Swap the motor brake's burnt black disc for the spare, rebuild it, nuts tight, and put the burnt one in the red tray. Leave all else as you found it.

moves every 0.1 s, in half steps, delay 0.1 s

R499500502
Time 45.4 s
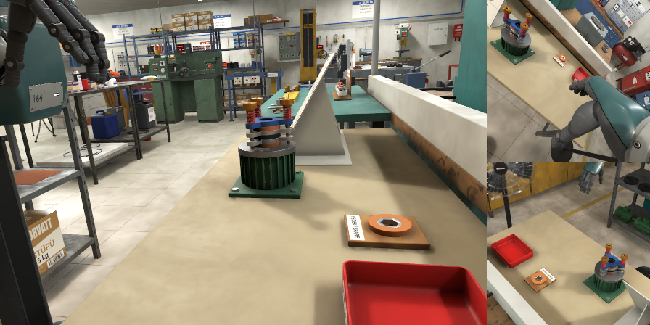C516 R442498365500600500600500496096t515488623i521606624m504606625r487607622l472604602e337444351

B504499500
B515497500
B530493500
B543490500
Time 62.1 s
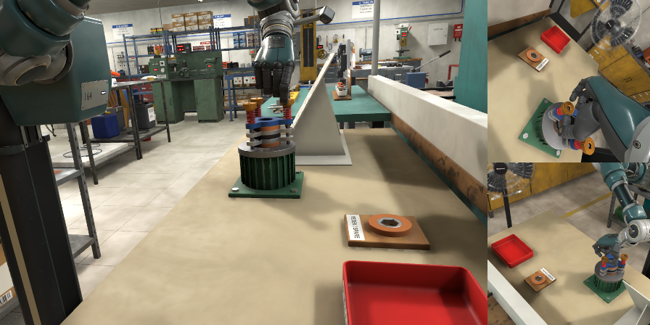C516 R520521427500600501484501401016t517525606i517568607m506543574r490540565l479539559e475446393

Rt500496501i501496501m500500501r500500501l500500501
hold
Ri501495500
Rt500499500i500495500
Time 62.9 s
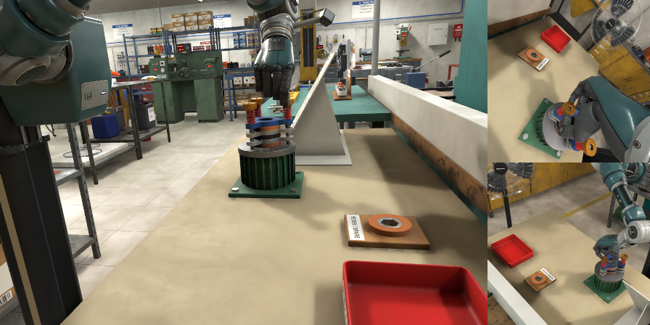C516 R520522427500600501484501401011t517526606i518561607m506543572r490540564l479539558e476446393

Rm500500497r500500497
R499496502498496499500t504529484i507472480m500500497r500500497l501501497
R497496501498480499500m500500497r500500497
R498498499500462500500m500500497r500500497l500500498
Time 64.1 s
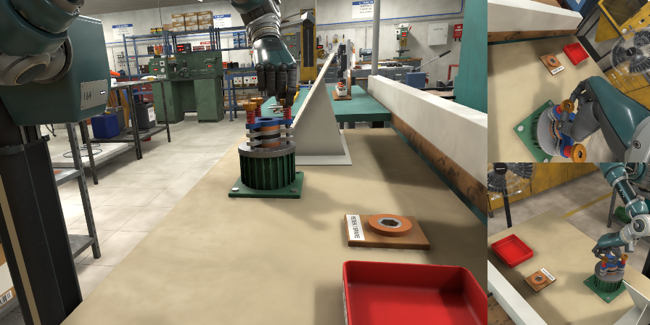C516 R519521427500600500518500402009t522530607i518563608m506544563r490541557l478542551e473443388

R504498499500478500500r500502499
R504498499500462500500
R504498499501468498500
hold
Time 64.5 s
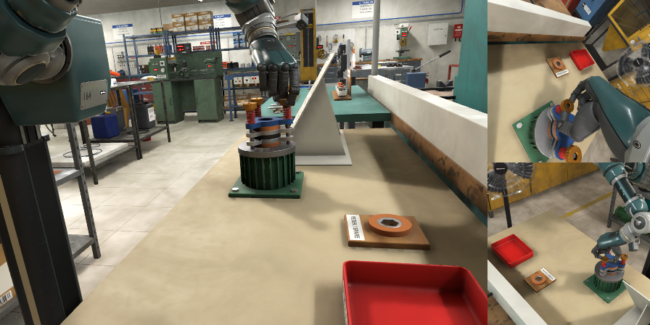C516 R519521426500600500535500406009t523530607i518563608m506544563r490543556l478542551e472442385

Rt496527482
hold
R506498500500494500500
R506498500500476500500
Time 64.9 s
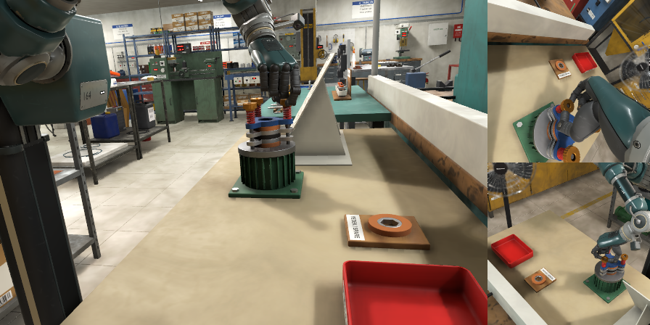C516 R519521426500600500537500407009t522530606i518563608m506544563r490543556l478542551e471442385

R506498500500460500500
R504498499500468500500
hold
R502498501500496500500
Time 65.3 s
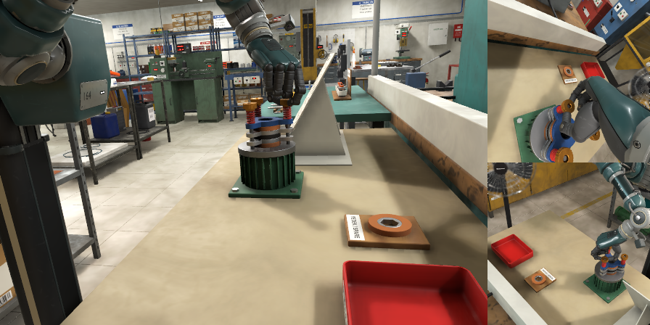C516 R520521426500600500554500416008t516530606i518564608m506544563r490543556l478542551e470442381

R502498501t502525483i507469477
hold
R502498501500494500500t502521489i505475484
R504498501502456501500t501507497i502490496e482496466
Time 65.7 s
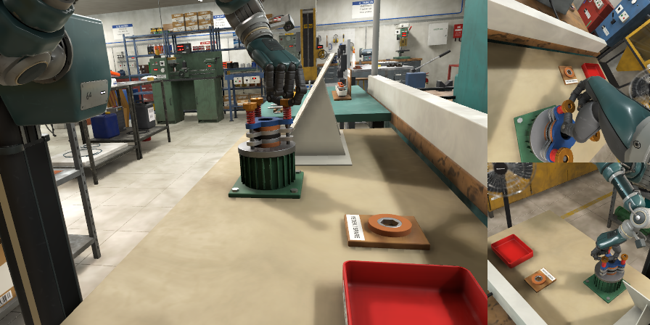C516 R520521426500600499555499417008t514531607i518564608m506544563r490543556l478542551e470442381

R506500500502416501500t501499500i499500500
R504500499502392501500t502499499i499501500e458512409
R504502501500388500500
R504502501500388500500
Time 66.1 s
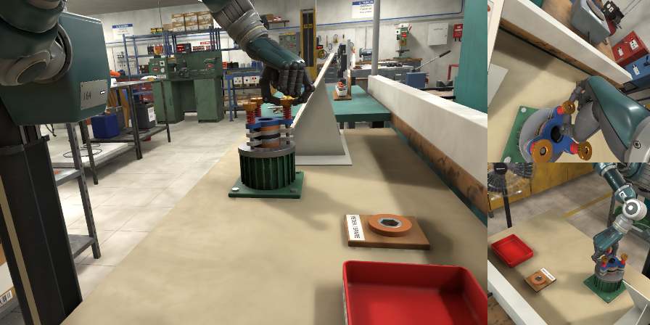C516 R521521426500600500595500469012t516528607i517566608m506544563r490543556l478542551e462444364

R502500501500390500500e453544411
R502500501502400501500t498502499i500498499
R501500503502410501500
R501500504503418499500
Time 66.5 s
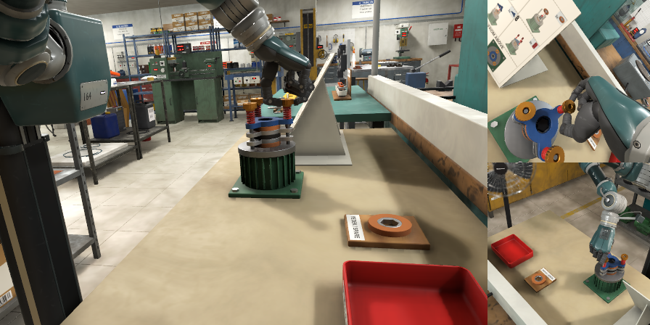C516 R521521426499600499592501539012t515528607i517566608m506544563r490543556l478542551e455452350

R501498504503422499500t499502499e496560464
R499498504502422501500t502501499m500499503r500499502l500499502e509584469
R498500506502418501500t502504499i501496498m500499511r500497509l501497508e522604480
R498502506500412500500t502507497i501493497m500499507r500498506l501498505e533612497
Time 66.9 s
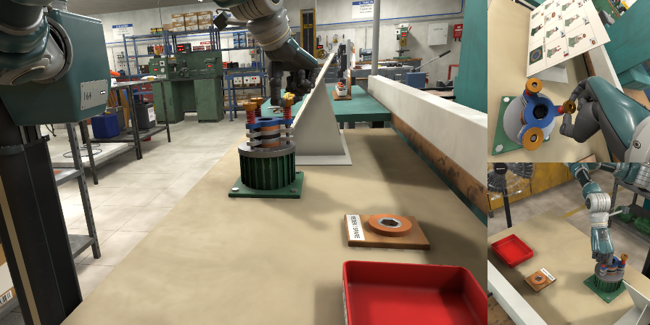C516 R522521427500600500557500582011t517528607i517566608m506543567r490541559l478540554e457467344

R498502506500404500500t501511496i502490496m500501500r500500501l500500501e541598517
R496502505500396500500i502490496m500500497l501500498
R496500505502390501500m500500497r500500497l501501498
R495500507500388500500t500509497m500500497r500500497l501501498
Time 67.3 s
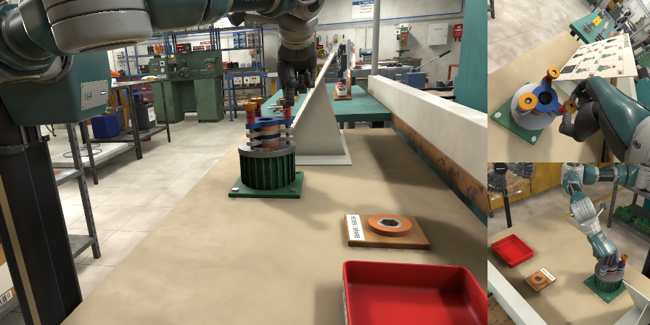C516 R522521427500600500489500599010t517529606i518565608m506543568r490541560l479540555e467482352

R494500506500388500500m500500497l500500498e564502584
R494500504500388500500t500508497i501491496m500500497r500501497l500500498e559484591
R492500504498388499500t500507497i501493497m500501498l500501498
R492500504498388499500i501494497m500501498e544480592
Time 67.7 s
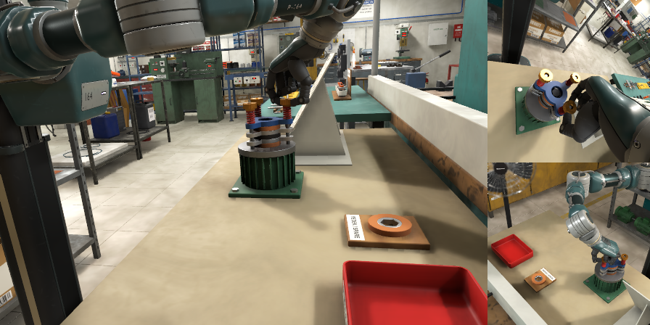C516 R522521428500600501421499561011t516529606i518565608m506544564r490542557l479541552e478482369

R493500502498388499500t501506498i501494498r499501499l500501499e536450591
R493498502496388499500i501495498m500501499e520416588
R494496500497392497500t500506498i501494498e507404581
R494496498497392497500e500414572
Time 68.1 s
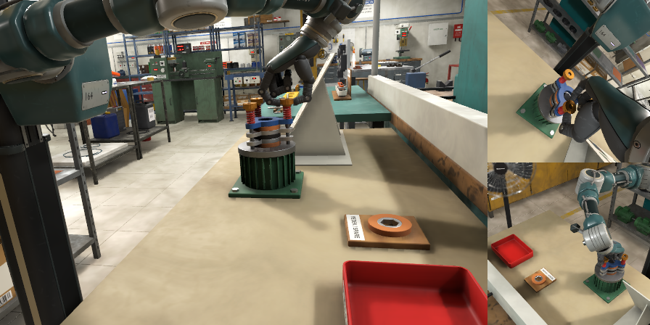C516 R521521428500600502401500487011t517528606i518565608m506545563r490542556l478542551e483468386

R495496496496394499500t500505498i501495498e495440551
R497498497496430499500t500502499i500498499
R499498497496482499500t500499500i500501500
R499498497497542497500i500501500e501506496
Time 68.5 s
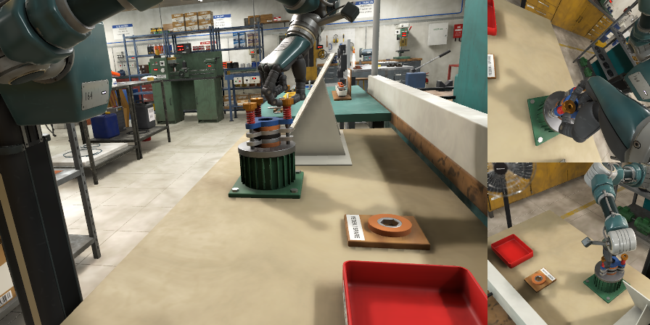C516 R520521428499600501418500443013t518528607i517566608m506545563r490542556l478542551e482460392

R500500500497588497500t499498500i500502500
R503500499497614497500t500498499i500502499e496514464
R503500497499622497500t500495500i499505500m500499501r500500501l500500501
R501500496499622497500t500495500m500499505r500500503
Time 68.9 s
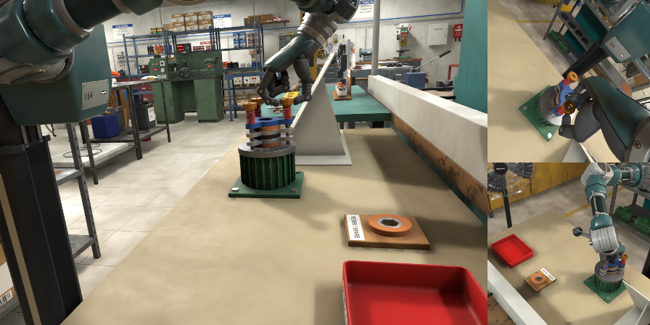C516 R521521428500600500401500510017t517524607i517569608m506545563r490542556l478542551e481462385

R501500498498622499500t500497500m500499506r500499503l501498505e470524405
R501500498498622499500i500501500m500500506r500498507l500499503e462534393
R503500497498622499500t500501500m500500506l501497504
R501498496499622497500m500499505r500500504l501498503
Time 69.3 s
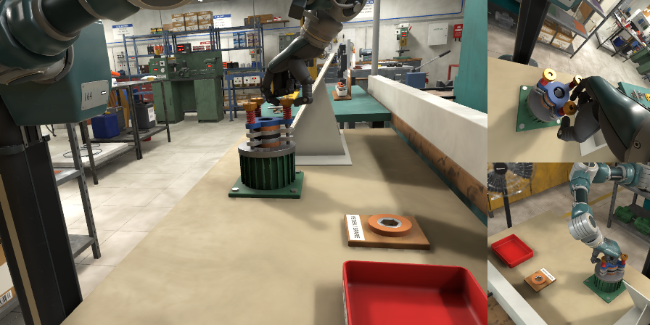C516 R521521428499600500442500581021t517521607i517571608m506544571r490540563l478540556e473467364

R501498498499622497500r500500502e431472418
R499498497499620497500r500500502
R501498498499616497500m500500501l500501501e431440454
R498498499501606496500
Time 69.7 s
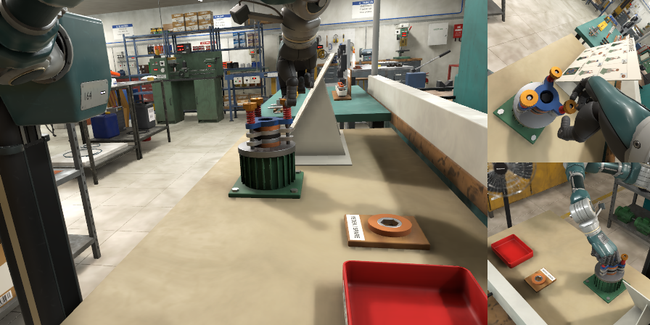C516 R522521427499600499521501598020t517522607i517571608m506543574r490540566l479538558e460459351

R498496499501594496500l500501501e454406511
R497496501499584496500
R497496501499570496500
R497496501499558497500e480416563
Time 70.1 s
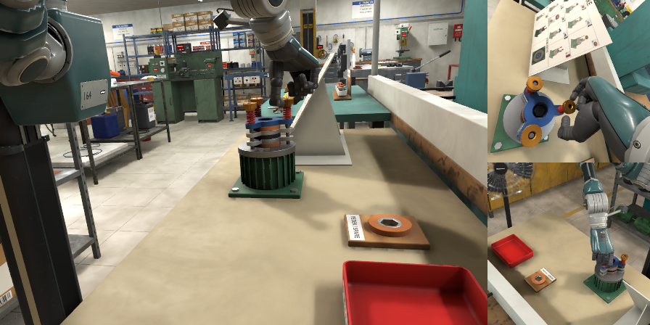C516 R521521427500600500573500568020t517522607i517571608m506543574r490540566l479539559e452438358

R497498497500552500500e489452543
R496498499500550500500e496474528
R496500501500554500500e502484524
R497498503499564497500e512500515
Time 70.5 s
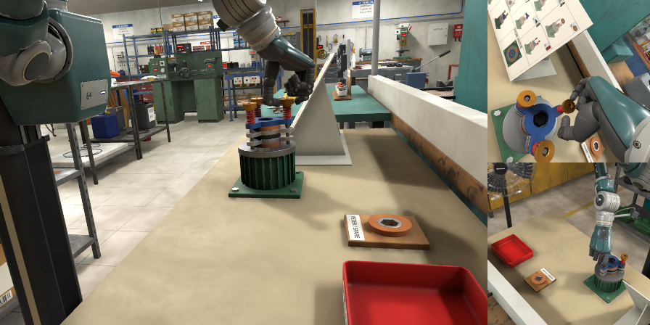C516 R521521426499600500591501542020t517522607i517571608m506543574r490540566l479539559e450431364

R499498504499572497500e524520504
R499498504501580498500e540536501
R497500503500596500500e558550510
R497500503500610500500e566540542
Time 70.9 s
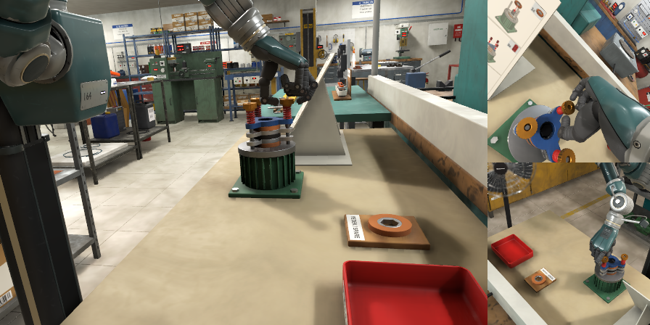C516 R521521426500600500598500480020t517522607i517571608m506543574r490540566l479539559e458436367

R494500504500618500500
R494500506498620499500t500503500i500496500
R494500506497620501500t500505500i500495500e546504599
R494500506499608502500i501495500e546528569
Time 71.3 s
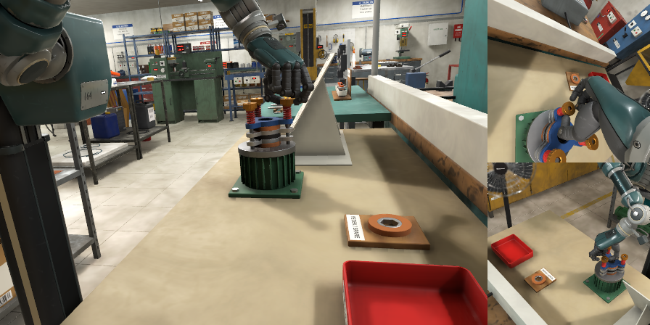C516 R521521426501600500550500414016t517524607i517568608m506543574r490540566l479539559e469438384

R496500505499568502500t500501500i500498500e532532530
Rt501507497i502492496m500500499r500500499l500500499
Rt502518491i504482489m500500497r500500497l500500498
R495498502500500500500t504528485i506475483l501500497
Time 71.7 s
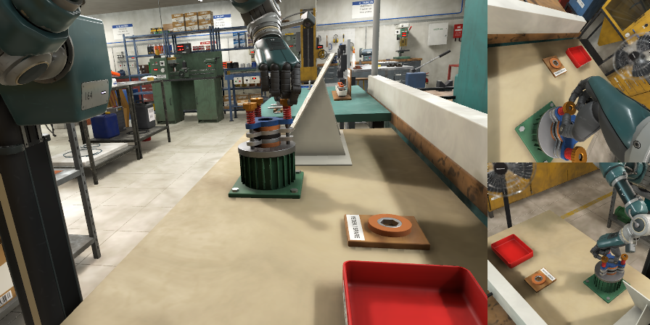C516 R520521427500600500523500403011t517528606i520564607m506543573r490540565l478539558e473442388

Rt503525487i503477485m500500497r500500497
R499498502t503524488i502477487m500500497r500500497l501501498
R499498502500490500500t502519491i503480490m500500497l501501498
R500500500502452501500t501516492i503483491m500500497r500500497l500500498
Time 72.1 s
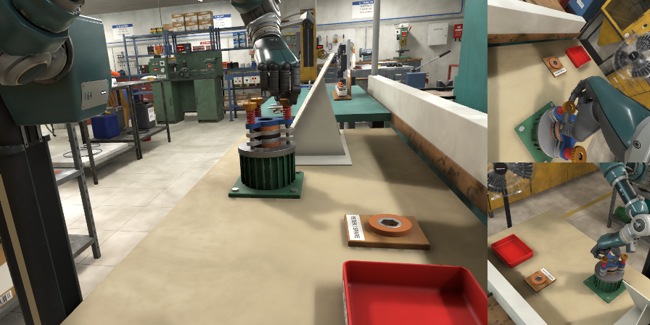C516 R520521427500600499525499403010t518529607i518565608m506543569r490540561l479540555e472442388

R501500498502414501500t500513494i502485493m500500497l500500498
R501500498502394501500t500509496i500489495m500500497r500501497l500500498e462494416
R501500498500390500500t500507497i500493497m500500497r500501497l500501498
R501500498500388500500t500505498i501495498m500500497l500501498
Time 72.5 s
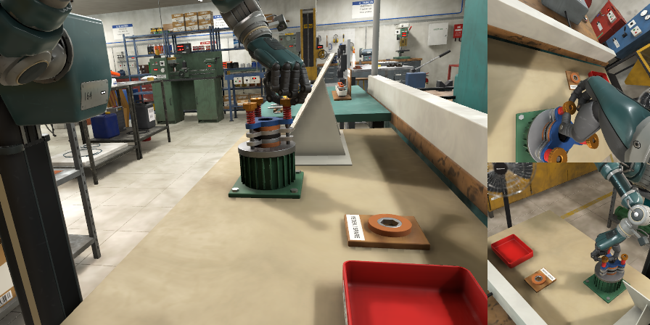C516 R521521427500600500580500440010t518528607i518564607m506543565r490541558l479540552e466441373

R503500499502390501500t499503498i501496498m500501498r500501498e453528400
R502500501502392501500t499502499i501497499l500501499
R502500501500396500500t498501499i500497499m500501501r500501500l500500501
R502502501502404501500r500501501e466542435
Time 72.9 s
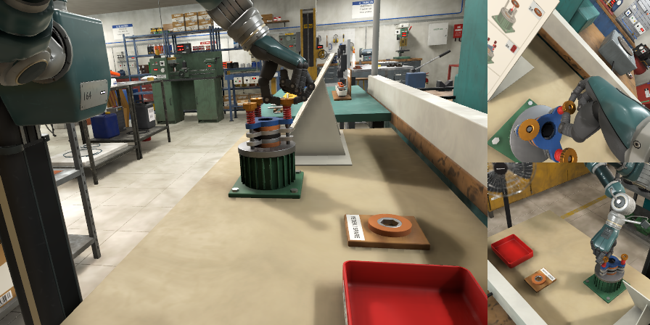C516 R521521426500600499599501513011t519528607i518565608m506544563r490542556l478541551e457448355

R502502501502414501500t498503498i501495498
R499502502502420501500t498504498i501494498r499501500
R501502503502422501500t498506497i501493497m500500499l500501499e503578463
R501502503502422501500i501492497r500500499e514604467
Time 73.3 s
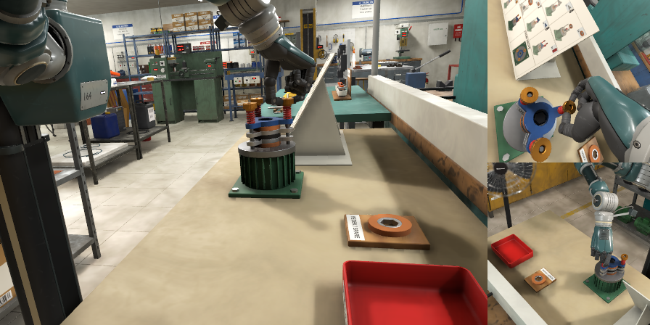C516 R521521427500600499575501566011t518528606i518565607m506545564r490543557l478541552e455458346

R499502502502418501500r500500499e524612481
R499502504501408503500e538610505
R499504504501400503500
R499504504503394503500t499505498
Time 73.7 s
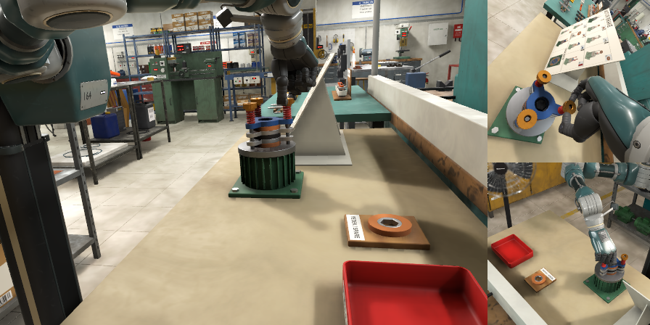C516 R522521427501600499530501595011t518529606i518565607m506545563r490543556l478542551e459474345

R496502505501390503500
R496502505501388503500
R496502505501388503500e561500585
R494502504501388503500
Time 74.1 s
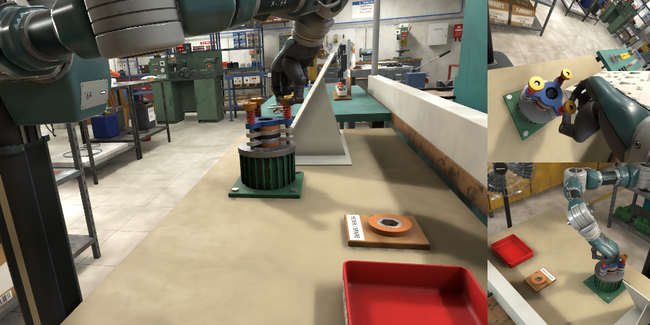C516 R522521427501600500446500584011t518529606i518565607m506545563r490543556l478542551e474482361

R494502504499388502500e551490595
R494502504499388504500e544476596
R492500504497388501500e532444590
R492500504497390501500e515416584
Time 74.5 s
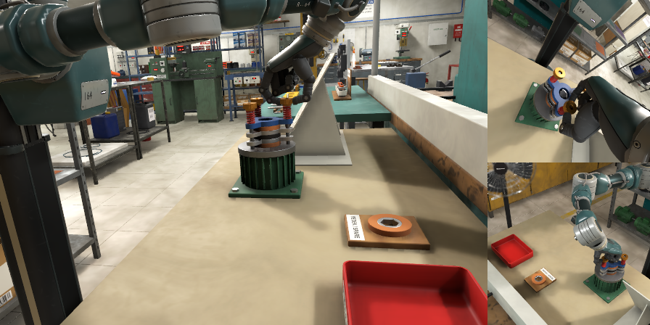C516 R521521428501600501402501521011t517529606i518565607m506545563r490543556l478542551e482476379

R493498502499392502500e505408580
R494498500499392502500e499420570
R494498500499402502500t500504498i501495498e495448545
R496500501497442501500t500501499i500498499
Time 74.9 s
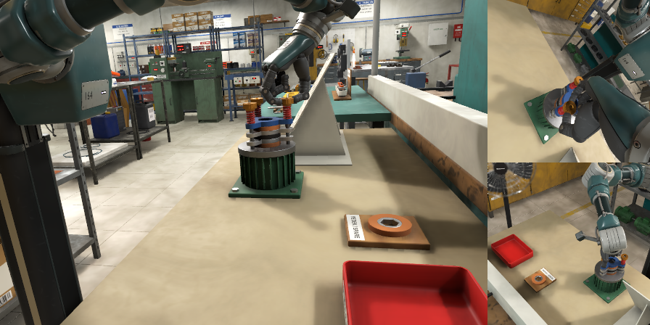C516 R521521428500600501414501449011t517528606i518564607m506545563r490543556l478542551e482460391

R497500501497494501500t500499500i500501500
R497500501498552499500i500501500
R497500503501596498500t499498500i500502500e503516480
R499502502500616500500t500497500i500502500
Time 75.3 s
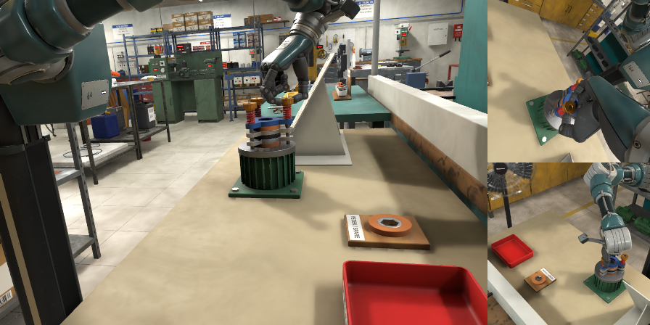C516 R521521428500600500404500473014t517527607i517566607m506545563r490543556l478542551e482461390

R500500500500622500500t499495500i499505500m500499502r500499502l500499501e487508442
R499500502500622500500m500499506l501498503e477514420
R499498502500622500500t500498500r500498506l501498506e470528400
R499500502500620500500m500500506r500499504l500500504e460536392
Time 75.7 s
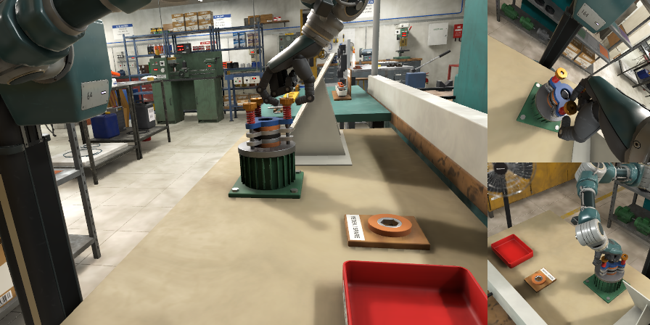C516 R521521427500600499416501554020t516522607i517571608m506543568r490541559l478540554e478464374

R502498501503620499500m500500505l500500502
R501496503503622499500m500500504r500500502l500500502
R500496500501622498500e431472420
R498496499501618498500r500500502
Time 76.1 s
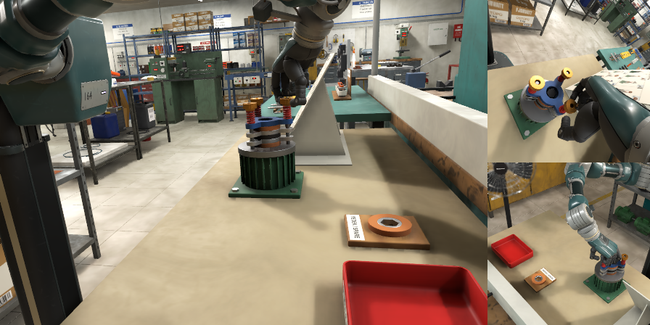C516 R522521427500600499485501599020t517522607i517571608m506543574r490541563l478540558e466464355

R497496501503614499500r500500502l501500501e435438462
R499496502503604499500r500500502
R499496502501594498500e456400523
R499496504501582498500l500499501
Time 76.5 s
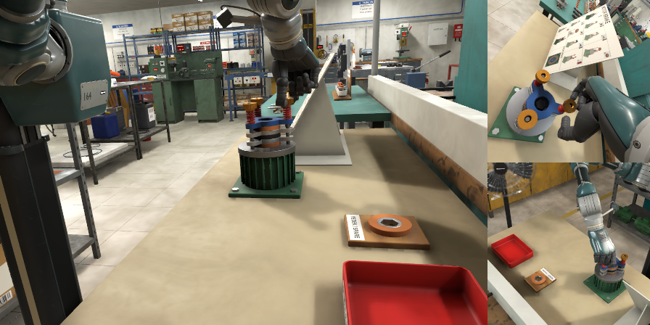C516 R522521427499600499556501583020t517522607i517571608m506543574r490541565l479540559e454448352

R497496501501568498500
R496496501501556498500m500500501e484426558
R496498499500552500500e491460537
R497500501500550500500e499478527
